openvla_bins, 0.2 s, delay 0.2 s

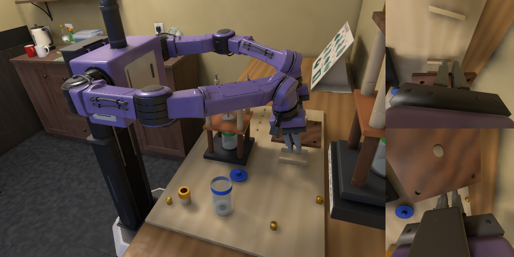R 314 57 795, 38 78 49, 84 -8 -53, 13. L 381 -34 929, 30 90 32, 87 -12 -48, 13. Base. Camera 627, -10 -84 -53

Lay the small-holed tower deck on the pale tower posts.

124 102 112 128 128 127 35 124 101 112 128 128 128 35 128 128 128
